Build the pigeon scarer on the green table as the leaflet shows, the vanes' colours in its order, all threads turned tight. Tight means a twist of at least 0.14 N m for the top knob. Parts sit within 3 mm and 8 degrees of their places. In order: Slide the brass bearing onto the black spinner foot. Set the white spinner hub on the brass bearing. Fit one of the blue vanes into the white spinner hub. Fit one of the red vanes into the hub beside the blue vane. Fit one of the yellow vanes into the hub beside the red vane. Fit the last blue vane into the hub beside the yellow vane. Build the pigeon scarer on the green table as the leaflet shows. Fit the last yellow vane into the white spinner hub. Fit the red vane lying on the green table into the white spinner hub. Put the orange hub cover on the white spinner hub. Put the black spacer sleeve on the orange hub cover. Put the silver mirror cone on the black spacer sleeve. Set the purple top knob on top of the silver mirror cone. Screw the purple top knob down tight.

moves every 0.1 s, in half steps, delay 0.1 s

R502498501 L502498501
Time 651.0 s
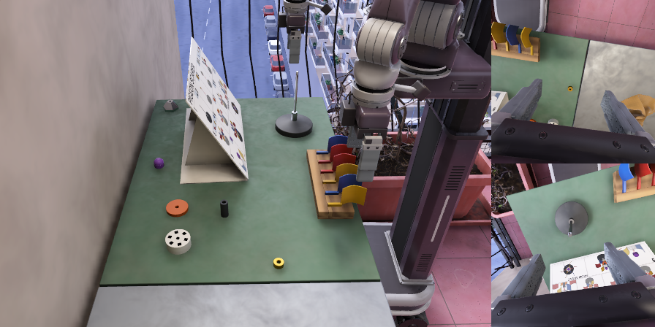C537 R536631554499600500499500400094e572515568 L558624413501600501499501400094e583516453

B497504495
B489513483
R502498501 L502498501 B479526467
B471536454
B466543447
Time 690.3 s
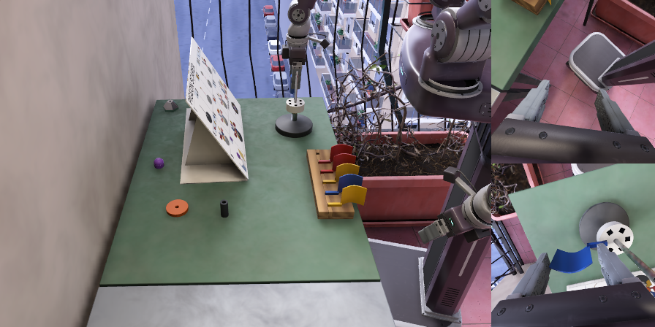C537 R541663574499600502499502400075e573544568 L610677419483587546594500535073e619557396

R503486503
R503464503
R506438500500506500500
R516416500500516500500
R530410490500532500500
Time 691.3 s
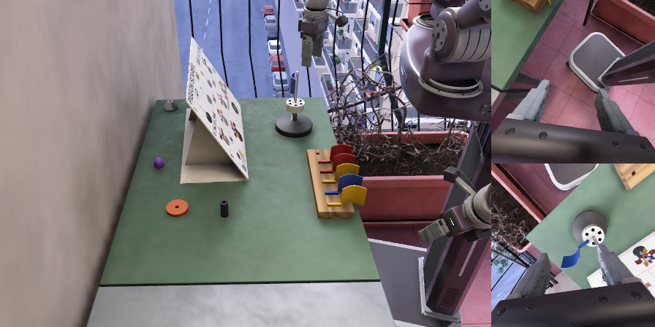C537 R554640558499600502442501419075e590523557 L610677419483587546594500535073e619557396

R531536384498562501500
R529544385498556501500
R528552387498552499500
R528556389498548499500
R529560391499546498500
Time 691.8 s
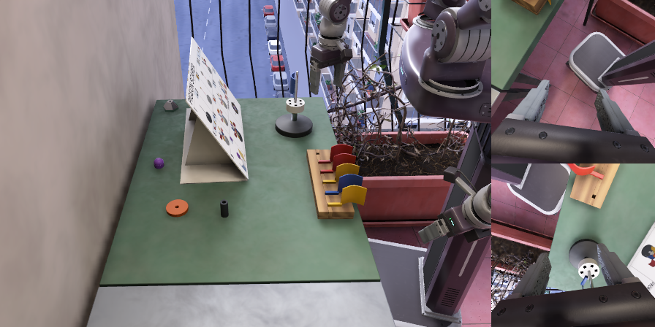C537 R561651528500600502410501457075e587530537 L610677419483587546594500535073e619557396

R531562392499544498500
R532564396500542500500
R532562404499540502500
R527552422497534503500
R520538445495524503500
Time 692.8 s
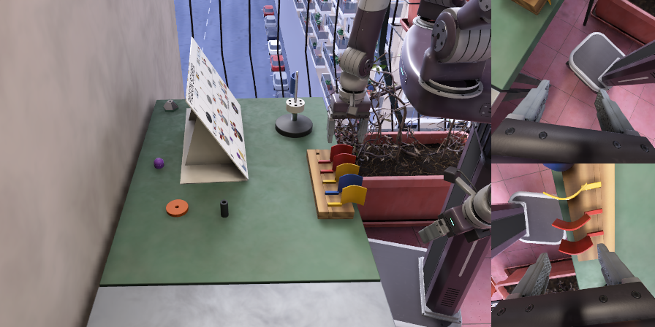C537 R570670498500600501400500498075e588546514 L610677419483587546594500535073e619557396

R498512499
R492534494498502501500
R492548494
R495552497
R498540501
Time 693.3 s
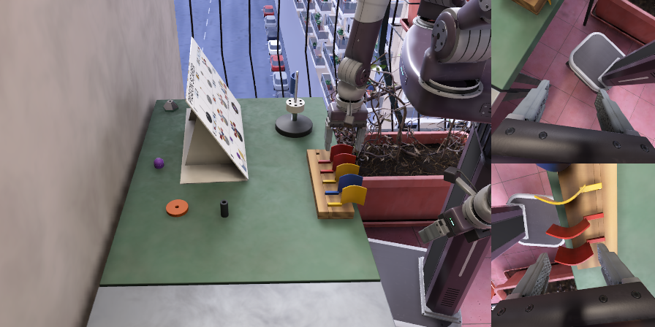C537 R569678497500600500400500499075e585555511 L610677419483587546594500535073e619557396

hold
hold
R501498502
hold
R501500502500500500483
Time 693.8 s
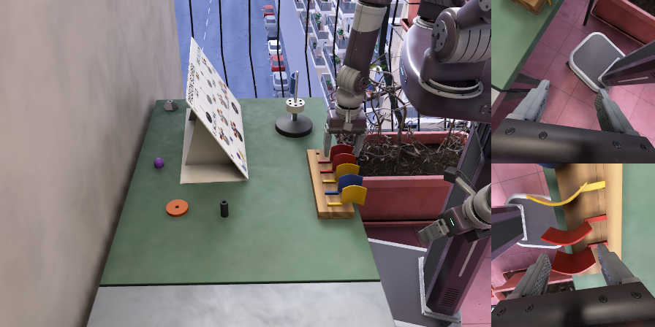C537 R569681497499600500400499499075e584557511 L610677419483587546594500535073e619557396

hold
hold
R501498502500500500496
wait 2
R499490502
R499472502
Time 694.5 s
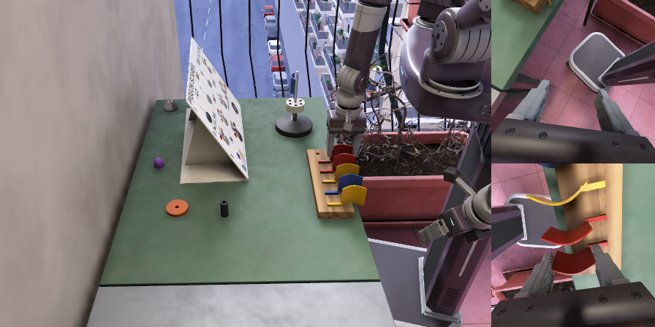C537 R569681497499600500400499499060e584556511 L610677419483587546594500535073e619557396

R499454502499496498500
R498442507501488498500
R488440516501470498500
R475446530499444498500
R460456544499422498500
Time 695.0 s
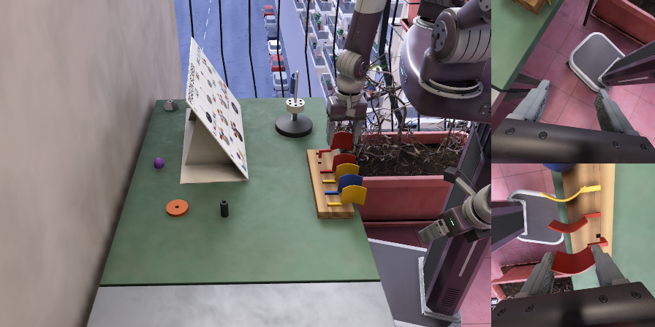C537 R567668499500600500401500483060e586545517 L610677419483587546594500535073e619557396

R445464558498408501500
R436470569498402501500
R429472575499400502500
R425476582501400502500
R422476589501400502500
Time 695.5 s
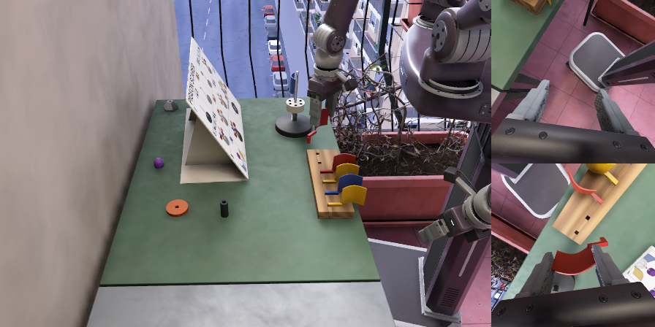C537 R551659515500600499446499416060e580540532 L610677419483587546594500535073e619557396

R424480595502400501500
R426482601502400501500
R430484608501400502500
R437488612500400500500
R448496615501402502500
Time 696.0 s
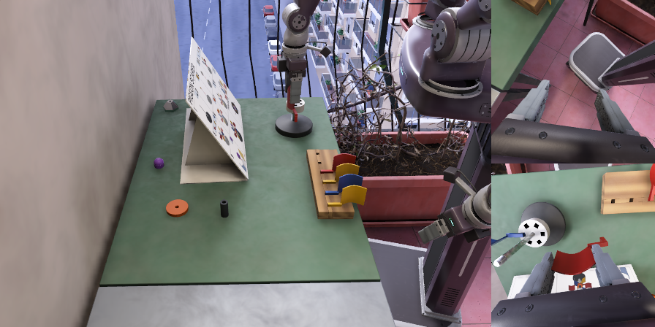C537 R532654540500600499532499405060e573542549 L610677419483587546594500535073e619557396

R460502612501408502500
R474506596501422502500
R488506572502444501500
R497504544502466501500
R501502520
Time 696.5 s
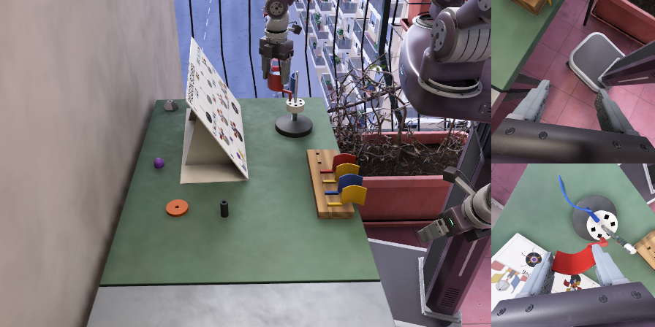C537 R524655564500600499584499446060e570546561 L610677419483587546594500535073e619557396

R502500506500496500500
hold
hold
hold
R501508504501502502500
R501514504
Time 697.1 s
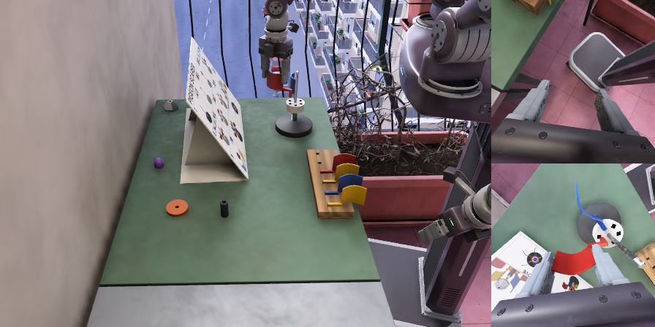C537 R524655565500600500586499449060e570546562 L610677419483587546594500535073e619557396

R501516504501502502500
R501514504
R501514502501500502500
R501516502
R501520502
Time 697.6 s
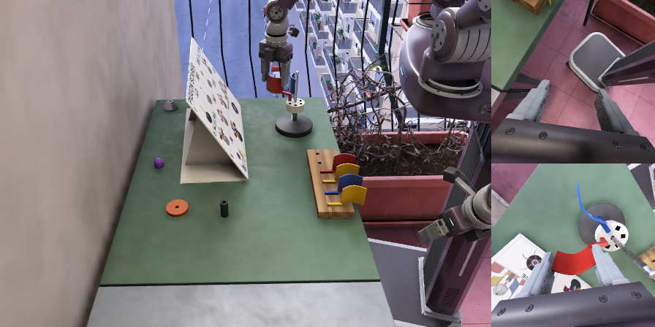C537 R524660566499600500586501448060e568549562 L610677419483587546594500535073e619557396

R501520502
R501514502
hold
hold
hold
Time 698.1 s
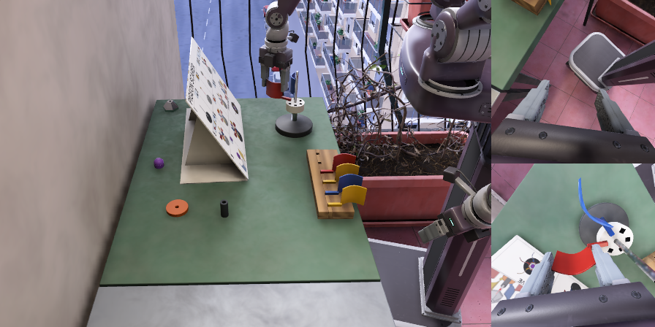C537 R524663566499600500586501448060e567551562 L610677419483587546594500535073e619557396

R502498501500500500515
hold
hold
hold
R501486502
R501464502
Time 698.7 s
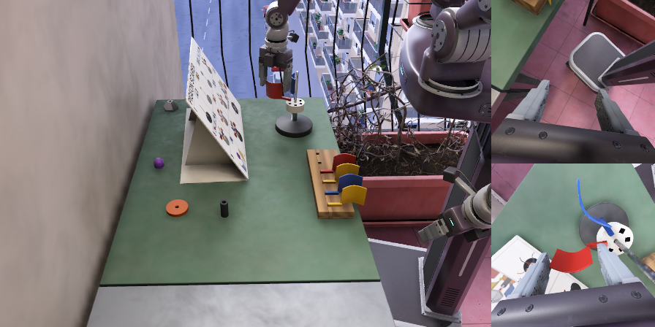C537 R524662566499600500586501448075e568551562 L610677419483587546594500535073e619557396

R498446494
R497440482500498500500
R492446455500494500500
R485458421499490498500
R486474394499486498500
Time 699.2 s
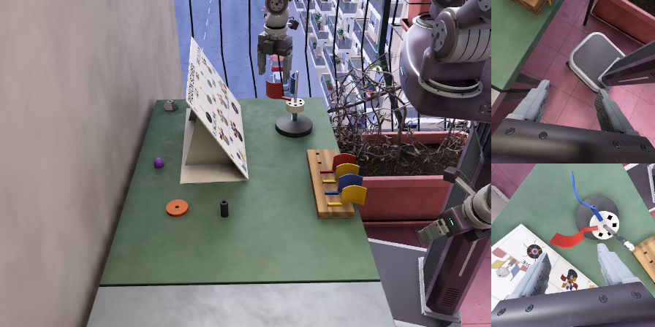C537 R522649556499600500587501451075e571542556 L610677419483587546594500535073e619557396

R495492379500482500500
R508508376498480501500
R523520378498480499500
R539528384498480499500
R553534390498478501500
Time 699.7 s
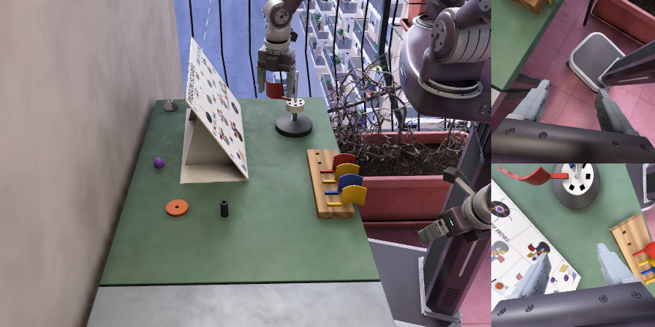C537 R525652525500600500594500467075e572545538 L610677419483587546594500535073e619557396

R566538397498478501500
R575540403498478499500
R585540409498480499500
R591538414499480498500
R592536417500480500500
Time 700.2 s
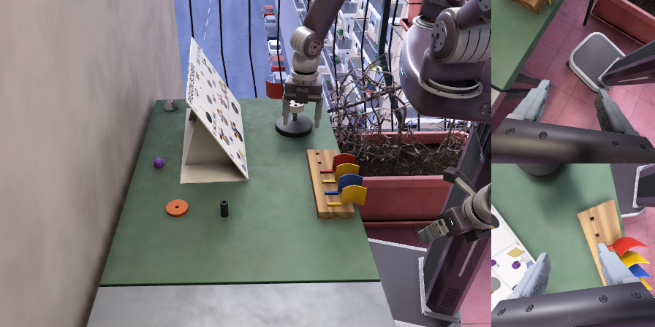C537 R544661500500600500599500485075e579548521 L610677419483587546594500535073e619557396

R594534419498482501500
R593530421498484499500
R587526425498484499500
R572520437498486499500
R552514455498490499500
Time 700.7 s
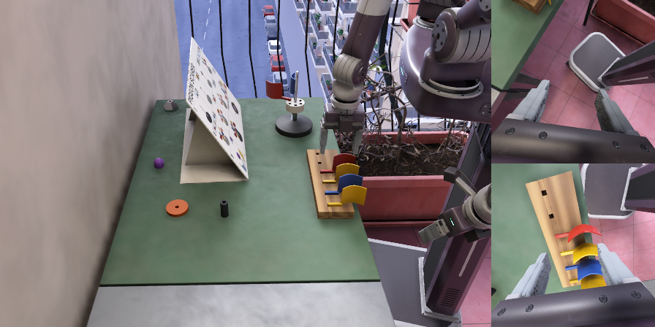C537 R567669480500600500600500500075e590551506 L610677419483587546594500535073e619557396

R532508473
R514502490499498498500
hold
hold
hold
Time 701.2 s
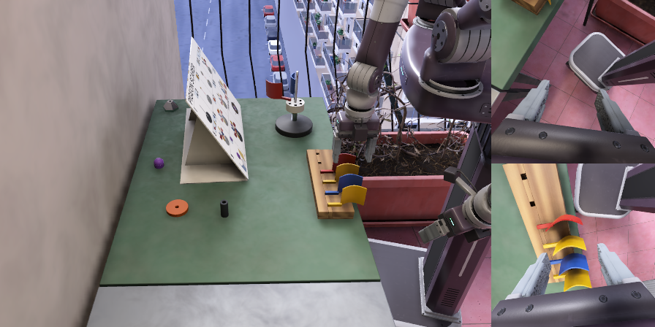C537 R571670476501600500600499502075e593552503 L610677419483587546594500535073e619557397

R501500502
R499504502
R494522500
R489542497501502502500
R489552497
R496548499
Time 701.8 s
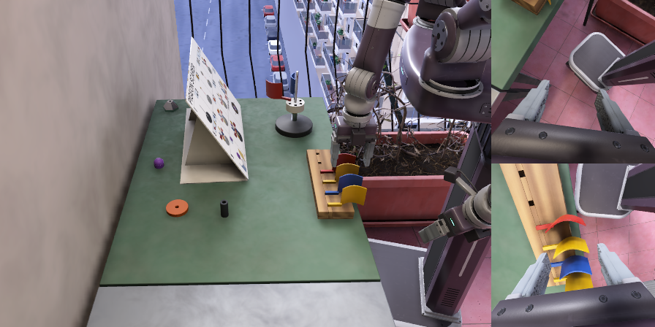C537 R569676475500600501600500501075e591559501 L610677419483587546594500535073e619557396

R501528502
R501510502
hold
hold
hold
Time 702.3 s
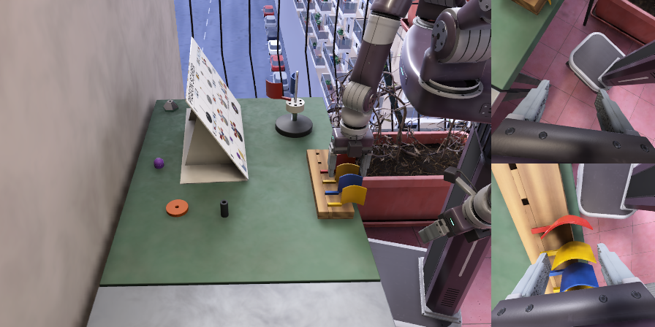C537 R569681475500600500600500501075e590562501 L610677419483587546594500535073e619557396

R501498502
R501498502500500500483
hold
hold
R501498502498500501496
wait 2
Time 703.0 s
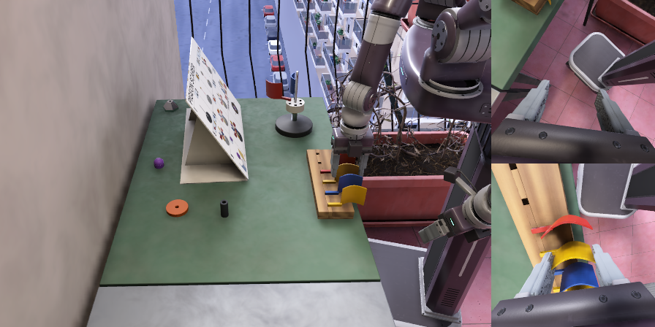C537 R569681475500600500600500501060e590562501 L610677419483587546594500535073e619557396

R501490502
R501472502
R495454503500504500500
R487442506500512500500
R469440515502532499500
